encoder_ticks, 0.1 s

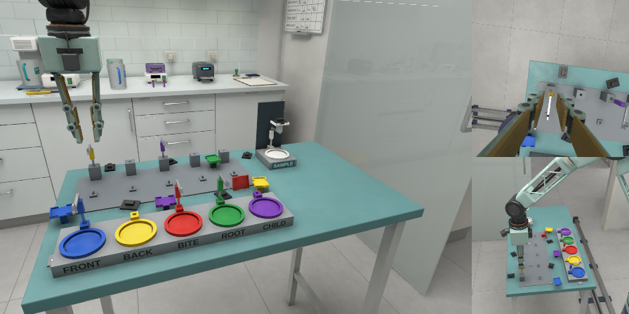R joints 21 28 109 1 43 -21, 682 -246 139, 1 1 -100, -2 -100 -1, 30. Torso joints 72. Base. Camera -153 -353 411, 85 -33 -41, -35 -94 2
2287,2363,3290,2060,2538,1810,30,72,0,0,2048

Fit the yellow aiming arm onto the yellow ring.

2289,2361,3297,2065,2527,1805,30,72,0,0,2048
